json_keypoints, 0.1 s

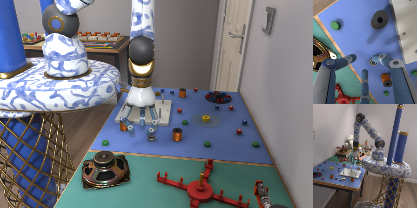R 335 -110 54, -2 -1 -100, 82 56 -2, 43, tips 0 -32 146, 24 14 147, -25 14 147. Base. Camera 458 -787 471, -10 89 -44, 99 12 1
{"arm": {"points": [337.2, -108.2, 174.0, 308.8, -127.6, 54.8, 360.8, -92.0, 53.2], "thumb": [0.0, -31.8, 146.5], "index": [24.3, 14.1, 146.5], "middle": [-24.7, 14.4, 146.5]}, "base": [0.0, 0.0, 0.000]}

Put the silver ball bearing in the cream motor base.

{"arm": {"points": [358.9, -92.3, 154.8, 335.2, -106.0, 35.0, 381.6, -81.4, 34.5], "thumb": [0.0, -30.8, 146.5], "index": [23.3, 13.1, 146.5], "middle": [-23.7, 13.4, 146.5]}}
